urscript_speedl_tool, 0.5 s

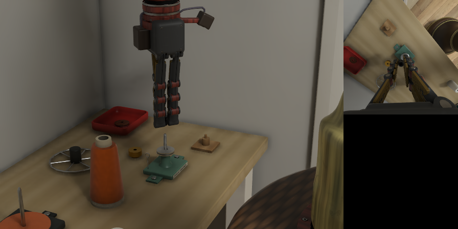R -21 389 963, 0 100 2, 37 2 -93, 16. Base. Camera 496, -1 38 93, 100 1 0

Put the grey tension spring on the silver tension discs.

speedl(in_tool([-0.003, 0.021, 0.014, 0.00, 0.00, 0.00]), a=5)
rq_move(231)
set_base([0.000, 0.000, 0.000])
